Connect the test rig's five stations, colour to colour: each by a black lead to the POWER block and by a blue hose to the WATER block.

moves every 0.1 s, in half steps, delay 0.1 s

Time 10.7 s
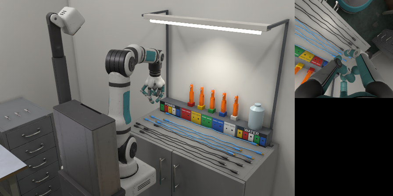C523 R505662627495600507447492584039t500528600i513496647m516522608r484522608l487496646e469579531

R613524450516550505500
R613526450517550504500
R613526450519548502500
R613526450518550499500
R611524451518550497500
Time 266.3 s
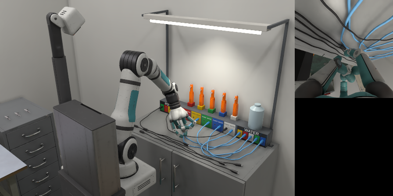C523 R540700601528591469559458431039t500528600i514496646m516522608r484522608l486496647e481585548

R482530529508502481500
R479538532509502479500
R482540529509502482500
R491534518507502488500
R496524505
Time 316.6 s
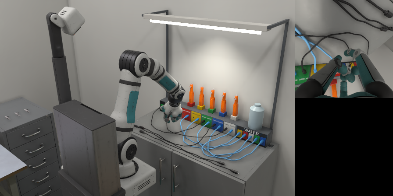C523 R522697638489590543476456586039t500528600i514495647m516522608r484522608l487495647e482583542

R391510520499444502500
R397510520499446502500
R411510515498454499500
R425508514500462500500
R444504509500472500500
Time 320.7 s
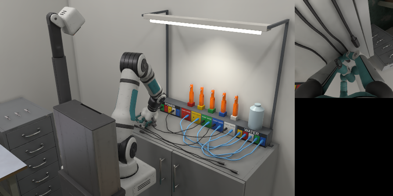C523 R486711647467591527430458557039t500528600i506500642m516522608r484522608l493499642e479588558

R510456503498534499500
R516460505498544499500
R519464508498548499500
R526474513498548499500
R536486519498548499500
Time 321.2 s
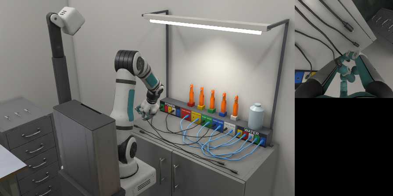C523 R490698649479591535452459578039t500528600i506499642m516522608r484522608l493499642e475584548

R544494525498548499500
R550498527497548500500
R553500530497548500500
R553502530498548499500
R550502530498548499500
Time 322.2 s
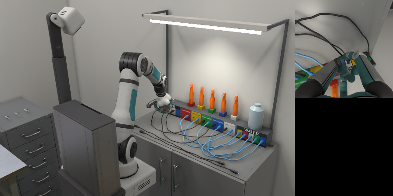C523 R519696666514594533538465586039t500528600i506499642m516522608r484522608l493499642e480591562

R549512529500544500500
R542524524500538500500
R524534514500522500500
R511536506
R502522501
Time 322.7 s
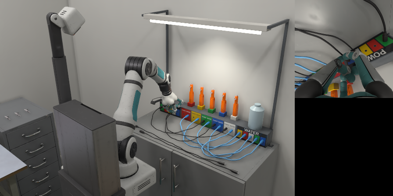C523 R530701672523594525563466570039t500528600i506499642m516522608r484522608l493499642e484597570

hold
R500502497
hold
hold
hold
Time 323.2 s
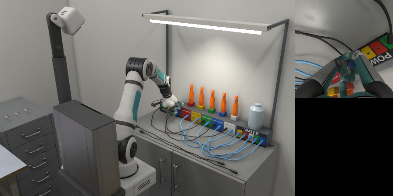C523 R530704672523594526563466570039t500528600i506499642m516522608r484522608l493499642e484598572

R502500504499500502500
R507498508497500503500
R508500506497500503500
R506500505
R505500504
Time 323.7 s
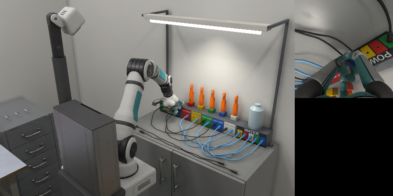C523 R531704674521595524563468571039t500528600i506499642m516522608r484522608l493499642e485600573

R506500502
R507500503503500497500
R507498503504500495500
hold
R502500501503500500500
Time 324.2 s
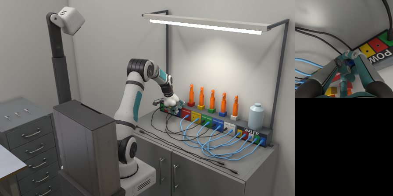C523 R533703675523594525562466570039t500528600i506497643m516522608r484522608l493496643e485600574

hold
R503500500
R503500500501500498500
R506500502504500495500
R506498505508500493500
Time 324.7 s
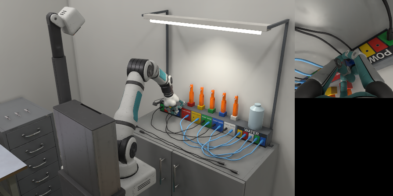C523 R533704675523594526562465570039t500528600i506496643m516522608r484522608l493496643e485600573

R508498506508500493500
R508496506507500495500
R506498505505500497500
R505498504
hold
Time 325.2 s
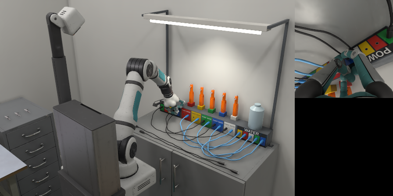C523 R534703676527592530561460568039t500528600i505493643m516522608r484522608l492494643e485599573

hold
R506498505504500498500
R508498506505500497500
hold
R505496507
hold
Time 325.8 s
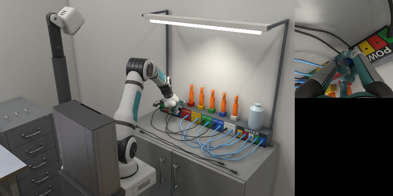C523 R534703676528591531561458568039t500528600i505492643m516522608r484522608l492493643e485599572

hold
R503500503
R500500500
R497502497
R495504496
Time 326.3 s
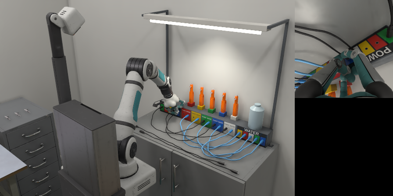C523 R534703676528591531561458568039t500528600i505493643m516522608r484522608l492494643e484599572

R497502497501500498500
hold
hold
Ri506498501l496498500
Ri511496501l489496500
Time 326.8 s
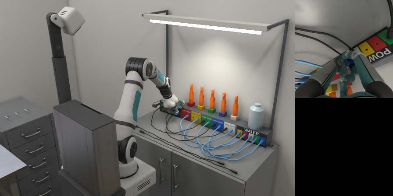C523 R533704675529590532560457567039t500528600i505496643m516522608r484522608l492497643e484598572

Ri511496500
Ri510497502l490497502
Ri502501503l499500503
Ri498502503l504502503
Ri497503502
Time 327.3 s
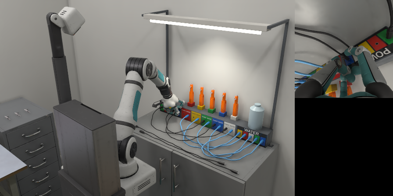C523 R533704675529590532560457567039t500528600i517493645m516522608r484522608l482493645e484598572

Rl504502501
hold
hold
R503508500504500498500
R506512502505500497500
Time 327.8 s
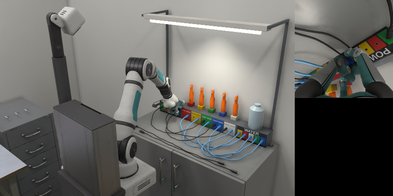C523 R533704676529590532560457567039t500528600i514495646m516522608r484522608l486495646e484598572

R504508501
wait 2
R501504498
R501506498
R501506498
Ri499501501
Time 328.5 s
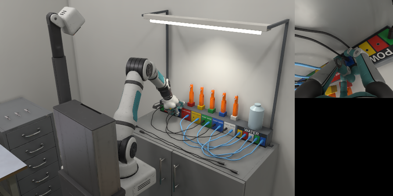C523 R534705676530589534559455566039t500528600i514495646m516522608r484522608l486496647e484599572

Ri499502501
Ri499503501
Ri501501500l509503497
Ri498501499l522507485
Ri480506486l522507484
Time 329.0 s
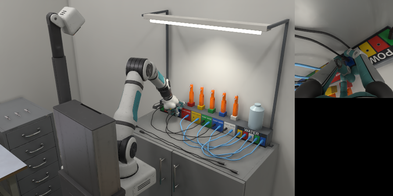C523 R534705676530589534560455566039t500528600i513496647m516522608r484522608l488496646e484599572

Ri478507485l521508483
Rl519507482
R500498503501500498500i484506488l519506481
R500498500l515500486
Rl503496497
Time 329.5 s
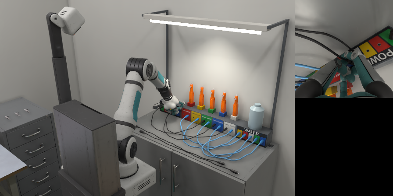C523 R534706676530589534559454566039t500528600i499497639m516521608r484522608l509508629e484599572

Ri492505492l497495503
Ri489505489l497495504
Ri487506487
Ri487506486
Ri486506485
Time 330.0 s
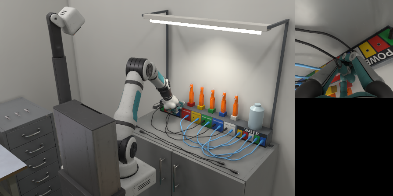C523 R534706676530589534559454566039t500528600i494498635m516522608r484522608l512508624e484599572

R500502497i486506484
R495500493i486507484
R492500488i485507482
R489500486
R490500487i484507481
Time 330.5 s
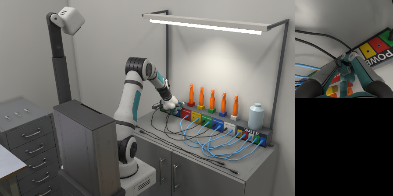C523 R533706675530589534559454566039t500528600i493497634m516522608r484522608l512508624e484598571

hold
hold
R500500497i484507481
R500500497i484507480
hold
Ri484507480
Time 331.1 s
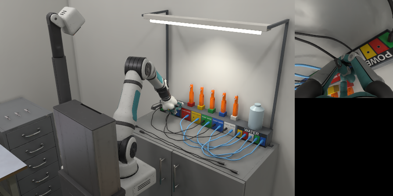C523 R532705673530589534559454566039t500528600i492496634m516522608r484522608l512508624e483597570

Ri511496508l490493513
Ri518494510l481490517
Ri519494511l481490517
Ri518496508l481491513
Ri510498504l484493509
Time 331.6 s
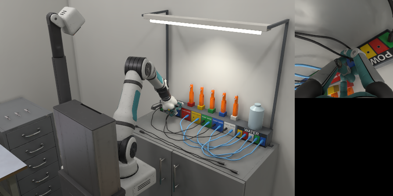C523 R532705673530589534559454566039t500528600i510489645m516522608r484522608l494499641e483597570

Ri505501501
hold
hold
hold
hold
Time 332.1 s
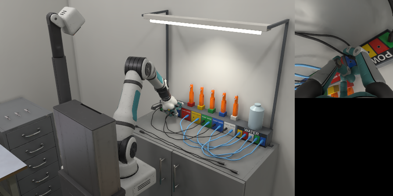C523 R532705673530589534559454566039t500528600i515490646m516522608r484522608l483495646e483597570

Ri496507501l505502500
Ri481512487l521507487
Ri479511485l522507485
Ri481508485l521506484
Ri485504487l516503487
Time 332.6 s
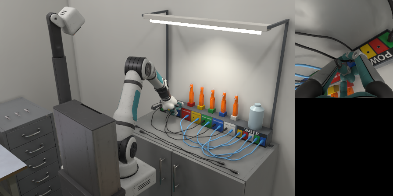C523 R532705673530589534559454566039t500528600i505500640m516522608r484522608l494501640e483597570

Rl516502488
hold
hold
hold
hold
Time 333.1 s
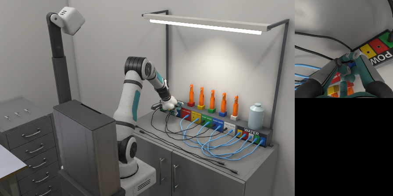C523 R532705673530589534559454566039t500528600i505502639m516522608r484522608l494502640e483597570

hold
R506502489501500498500
R512506479503500497500
R513508477504500498500
R511510480504500498500
R508514483503500497500
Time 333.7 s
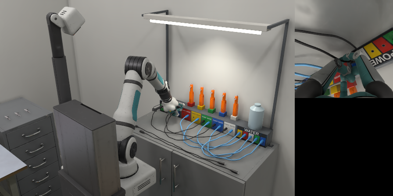C523 R534706670532588536559452565039t500528600i505502639m516522608r484522608l494502640e483596569

R506518489503500497500
R503520493
R501518496
R500512497
hold
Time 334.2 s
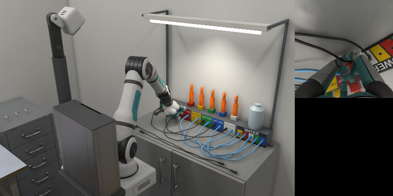C523 R535711668533587537558450565039t500528600i505502639m516522608r484522608l494502640e484596569

R501500498501500498500
R501500498
hold
hold
Ri509494507l492493507
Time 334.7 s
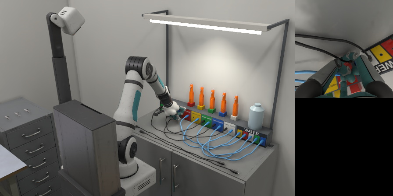C523 R535711668534586537557450565039t500528600i505502639m516522608r484522608l494502640e484596569

hold
hold
Ri504498503
hold
hold
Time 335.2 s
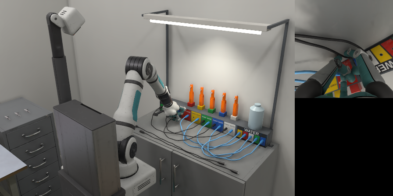C523 R535711668534586537557450565039t500528600i513496646m516522608r484522608l487496646e484596569

hold
hold
hold
R494502495
R486502492499500502500
R483502492i500499501
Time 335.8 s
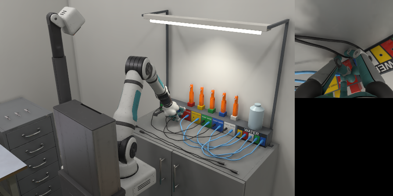C523 R534711667533587537558450565039t500528600i513496646m516522608r484522608l487496646e484596569

R483502492i501498501
R483502492499500502500i501497501
R486502492i502496501l499498501
R491502495l500499501
Ri503495501
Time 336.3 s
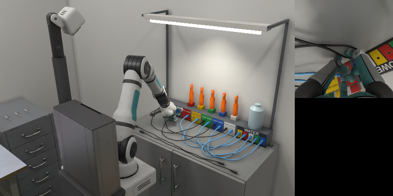C523 R530711666533587536558451565039t500528600i513496646m516522608r484522608l486496647e482595568

Ri504496501
Ri505497501l500498500
hold
Ri504499502l500497499
Ri503501503
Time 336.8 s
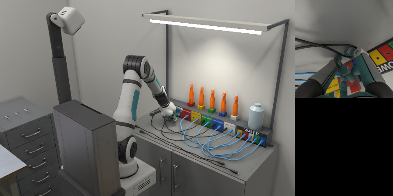C523 R530711666533587536558451565039t500528600i514494646m516522608r484522608l487496647e482595567

R501502498
R508498493i499501501l499502501
R519494489499500502500i498501500l499502501
R524490486i496500498
R516490490i498500499
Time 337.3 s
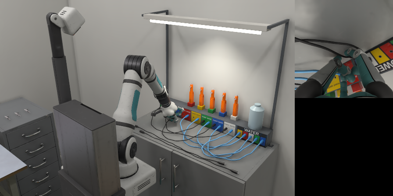C523 R533710664532588536559452565039t500528600i513496647m516522608r484522608l486496647e483594566

Ri500500499
Ri501500500
hold
R500500497
R505498494499500502500
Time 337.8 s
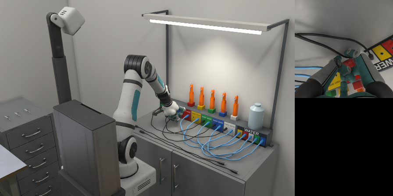C523 R533709664532588536558452565039t500528600i513496646m516522608r484522608l486496647e483594566

R506498492
hold
R500500497
R500500497
hold
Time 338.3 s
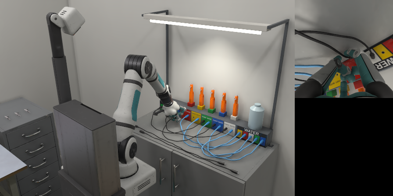C523 R534709663531588535559453566039t500528600i513496646m516522608r484522608l486496647e483593565

hold
Ri505498500
Ri511496500
Ri511496500
Ri512496500
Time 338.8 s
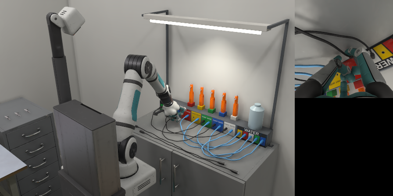C523 R534709663531588535559453566039t500528600i519494646m516522608r484522608l486496647e483593565

Ri514496500
hold
hold
hold
hold
